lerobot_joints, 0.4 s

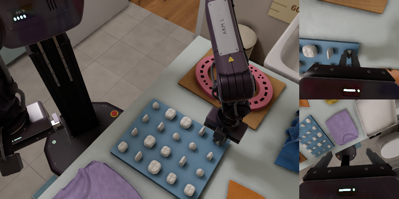R joints 134 22 -123 94 -74 39 155, 488 -133 331, 1 1 -100, 1 -100 -1, 110. L joints 91 40 -123 66 -60 14 56, 549 332 40, 0 0 -100, 90 44 0, 13. Torso joints 790. Base. Camera 788 -42 831, -50 27 -82, 49 87 -1
{"right_j1.pos": 133.6, "right_j2.pos": 21.7, "right_j3.pos": -122.6, "right_j4.pos": 93.8, "right_j5.pos": -74.3, "right_j6.pos": 38.9, "right_j7.pos": 155.2, "right_grip.pos": 100, "left_j1.pos": 90.7, "left_j2.pos": 40.2, "left_j3.pos": -123.2, "left_j4.pos": 66.4, "left_j5.pos": -59.8, "left_j6.pos": 13.6, "left_j7.pos": 55.9, "left_grip.pos": 12, "t1.pos": 789.8, "forward.pos": 0.0, "left.pos": 0.0, "turn_left.pos": 0.0}

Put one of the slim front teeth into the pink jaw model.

{"right_j1.pos": 133.9, "right_j2.pos": 21.8, "right_j3.pos": -122.6, "right_j4.pos": 93.8, "right_j5.pos": -74.5, "right_j6.pos": 39.1, "right_j7.pos": 155.1, "right_grip.pos": 100, "left_j1.pos": 95.2, "left_j2.pos": 42.1, "left_j3.pos": -123.2, "left_j4.pos": 70.0, "left_j5.pos": -63.1, "left_j6.pos": 14.0, "left_j7.pos": 56.3, "left_grip.pos": 0, "t1.pos": 787.7, "forward.pos": 0.0, "left.pos": -0.1, "turn_left.pos": 0.0}
